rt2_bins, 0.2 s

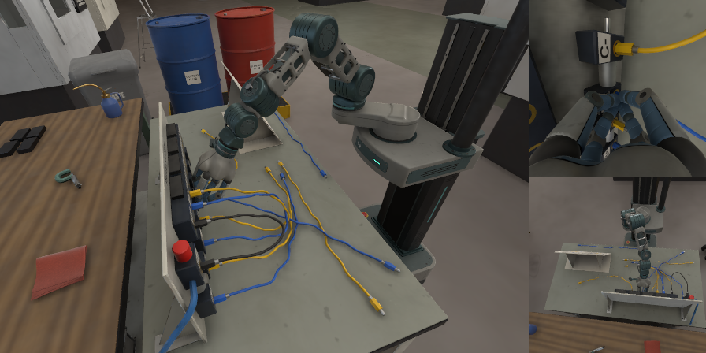R 748 64 99, 57 5 -82, -64 66 -40, 1, tips 0 -7 158, 15 0 160, 0 13 160, -9 0 159. Base. Camera 693 653 632, -18 -74 -65, -96 28 -6

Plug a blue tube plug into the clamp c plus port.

0 127 128 128 129 113 129 255 128 128 128 128 128 128 128 128 128 128 128 128 128 128 128
